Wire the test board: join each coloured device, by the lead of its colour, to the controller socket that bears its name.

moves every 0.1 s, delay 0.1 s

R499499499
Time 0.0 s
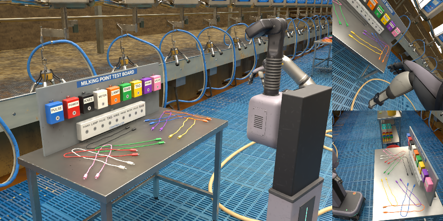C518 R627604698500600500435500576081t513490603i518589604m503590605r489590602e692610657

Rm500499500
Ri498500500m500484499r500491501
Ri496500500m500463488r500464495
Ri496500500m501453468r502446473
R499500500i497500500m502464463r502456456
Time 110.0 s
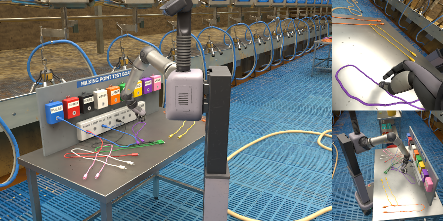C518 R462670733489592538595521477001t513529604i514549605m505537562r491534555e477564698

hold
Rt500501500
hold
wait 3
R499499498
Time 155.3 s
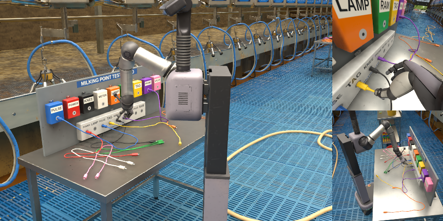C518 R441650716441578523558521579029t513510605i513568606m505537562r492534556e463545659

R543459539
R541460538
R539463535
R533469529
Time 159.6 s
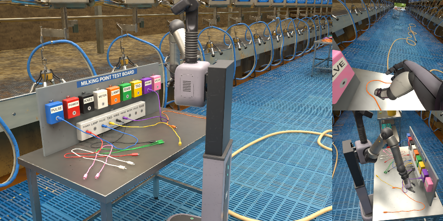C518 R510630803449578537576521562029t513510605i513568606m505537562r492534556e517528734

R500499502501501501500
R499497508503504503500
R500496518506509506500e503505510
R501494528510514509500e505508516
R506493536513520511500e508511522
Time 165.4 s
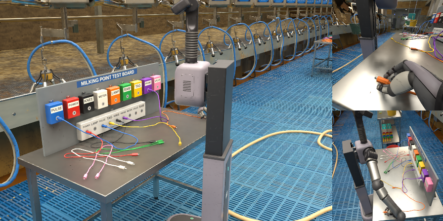C518 R572681779553571453434500425009t514523605i513553606m505537562r492534556e570605763

Rt499506499i501492499
Rt499506500i501493500
R499500498t499509498i501491497r500500499
Rt501519493i503482491m500500497r500500497
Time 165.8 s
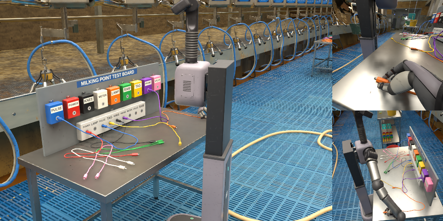C518 R572681779553571453434500425005t514525605i514548606m505537562r492534555e570605763

R500497498t502526488i505475486
R500492499i504477487
R500484499t501524491i504478490m500500497r500500498e497477508
R499478499t500516495i503485494r500500498e491466512
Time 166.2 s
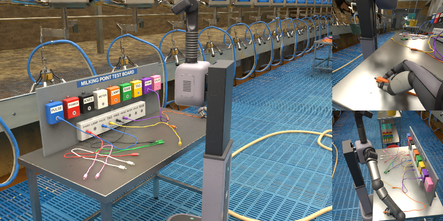C518 R573678779553571453434500425003t514527604i514548606m505537558r492534552e570602764

R498477498t500513496i502488496m500500497r500500498e474460517
R497479497i501487495m500500497r500500498e465463518
R498485499500500499500r500500498e471475511
R499491499t502512497m500500498r500500498e486489505
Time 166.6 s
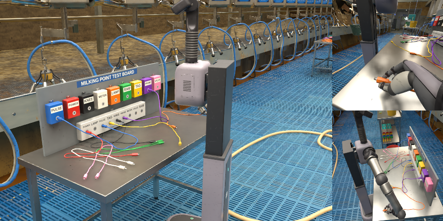C518 R572672779553570453434500425004t512527604i514549606m505537555r492534550e560589769

hold
Rm500501498r500501498
hold
hold
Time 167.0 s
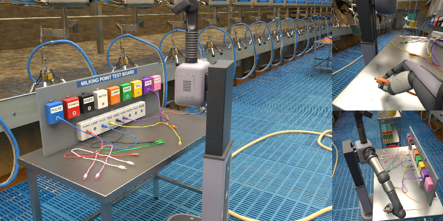C518 R572671779553570453434500425004t513526605i513548606m505538553r492535548e559588770

R494497496500494500500
R488496492500487500500t502513496r500501499
R479493488500478500500
R472490484500471500500e485472501
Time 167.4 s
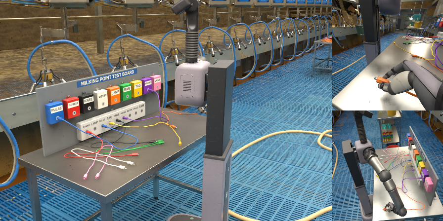C518 R569671777559570461445500417004t513526605i513548606m505538553r492535547e553583771

R468488481500465500500t502515495i502486495r500501500e486470499
R465488480501462501500t502513496i502487496e482471498
R465488480501460501500t502514495i503486495
R465489479500460500500t502516494i503483493
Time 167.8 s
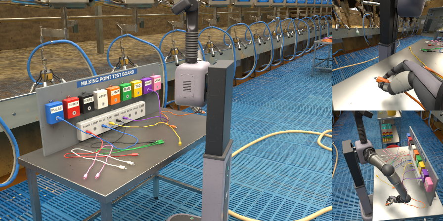C518 R558667772570571492488500401004t514527605i513549606m505538553r492536547e546572771

R466489478500460500500t502519493i504480491
R466489478500460500500t502521492i504478490
R466488478500460500500t502524490i505477489e451482488
R467489478499460500500t502526489i505475487e448483484
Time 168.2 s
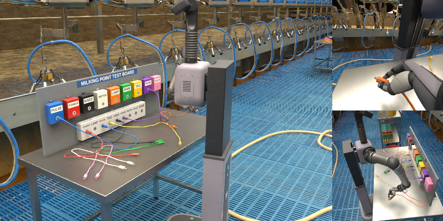C518 R545663766566570527538501407004t514527605i513548606m505538553r492536547e530565768

R468489479499461500500
R469489479499461500500
R469489480500461500500
R470488480500460500500
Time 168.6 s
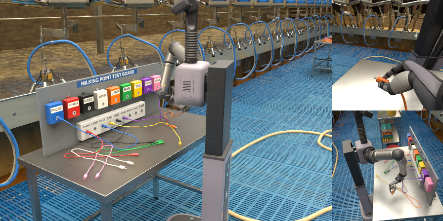C518 R533659759545571555577500437004t515527605i514548606m505538553r492536547e512560760

R469488480500460501500
R470489481499461501500
R472490483500464500500
R476491485500468500500t501523491i504478489
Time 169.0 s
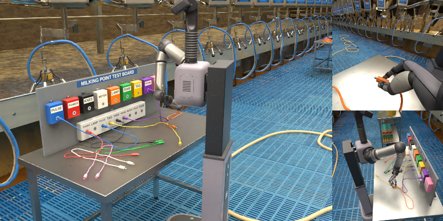C518 R521655754514571569598500481004t514527604i514548606m505538553r492536547e498557749

R481493488500475500500t500515495i502484494
R487494492500482500500t500512496i502487495
R493496495500490500500
R497498498
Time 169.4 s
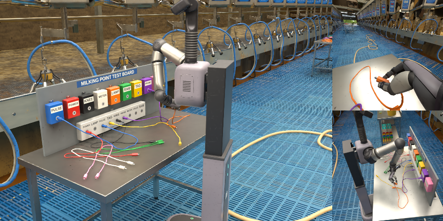C518 R515653750495571570600500507004t514526604i513548606m505538553r492536547e492556742

hold
hold
R500500499500500500500
R499498498500499500500
R496491495500497500500
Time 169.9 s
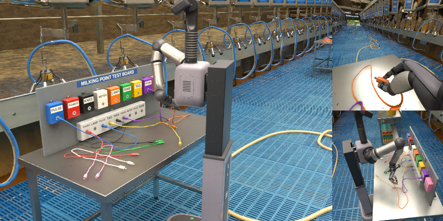C518 R514653750495571570600500507004t514526604i513548606m505538553r492536547e492555742

R490483491500495500500
R476480481500493498500
R461481472500493495500
R449485464501493492500
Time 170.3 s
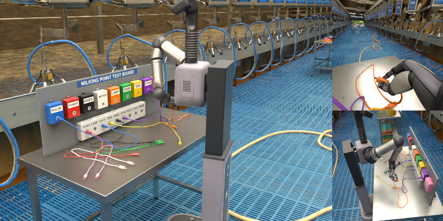C518 R507647745491571570599498515004t514526604i513548606m505538553r492536547e491551737

R443488459501494491500t500514496i502486495
R441491456501494491500t501517494i503483493
R441493456501494492500t501519493i503481492
R441496456501493494500t502522492i504479490
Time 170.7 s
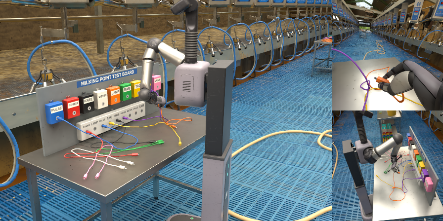C518 R483643729494571570596486523004t513527604i516548606m505538553r492536547e483554725

R441500456500492497500t502524491i504476488
R442504457499490500500t504526489i503474486
R442507458498488504500
R444511459496487508500i505475487
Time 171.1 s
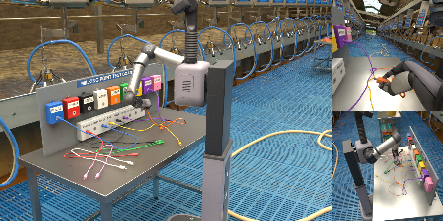C518 R462645713486572568593486535004t512527604i513548606m505538553r492536547e476562712

R445514460494485511500t505526489
R446518461492484513500
R447520462491483515500e493525482
R447522464489482516500e494529494
